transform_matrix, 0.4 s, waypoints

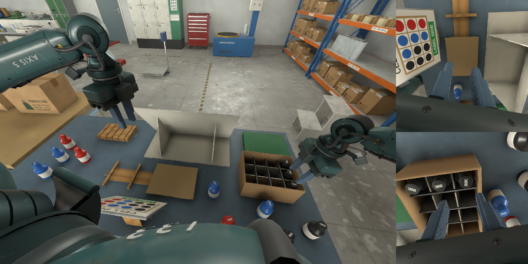R 481 -173 147, -4 15 -99, -95 -33 -1, 42. L 330 347 324, 0 0 -100, 100 0 0, 27. Base. Head 23 43. Camera 106 32 586, 68 28 -68, 39 -92 0
right matrix: 0.323 -0.945 -0.044 0.481 -0.933 -0.326 0.150 -0.173 -0.156 -0.008 -0.988 0.147; gripper: 0.042
left matrix: 0.001 1.000 0.005 0.330 1.000 -0.002 0.003 0.347 0.003 0.005 -1.000 0.324; gripper: 0.027
base: 0.000 0.000 0.000
head: 0.399 0.749

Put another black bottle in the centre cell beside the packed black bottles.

right matrix: 0.441 -0.873 -0.209 0.321 -0.785 -0.488 0.382 -0.193 -0.435 -0.004 -0.900 0.144
left matrix: 0.001 1.000 0.005 0.330 1.000 -0.001 0.004 0.348 0.004 0.005 -1.000 0.324
